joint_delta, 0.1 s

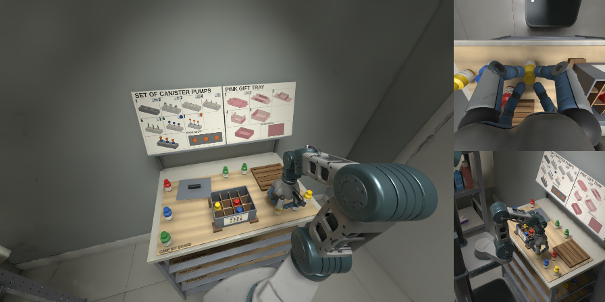R joints 62 -51 -10 137 0 54 -57, 375 -191 90, 0 0 -100, 70 72 0, 31, tips 0 -25 158, 25 0 158, 0 25 157, -25 0 157. Torso joints 577. Base. Camera 25 143 704, 78 -18 -60, -22 -97 0

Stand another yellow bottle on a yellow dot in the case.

R500500500501500499500495t500505500i494500500m500495500r505500500 B500500500
